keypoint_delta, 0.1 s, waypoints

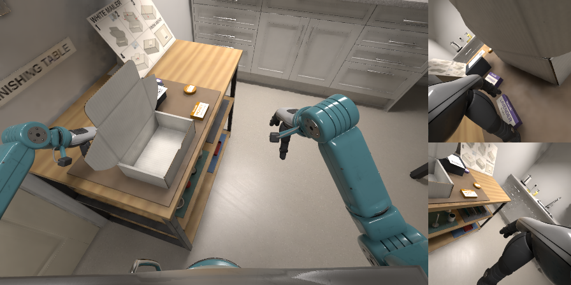R 185 454 342, 0 100 0, -2 0 100, 96, tips 15 -12 123, 21 106 124, 4 106 125. L -382 567 369, 0 100 0, -45 0 -89, 87, tips 15 5 125, 21 -96 127, 4 -99 125. Base. Camera 1407, 0 81 58, 100 0 0

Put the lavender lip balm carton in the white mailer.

R500500500 L501518500509501519490501482t500488500i500507498m500514500 B500500500
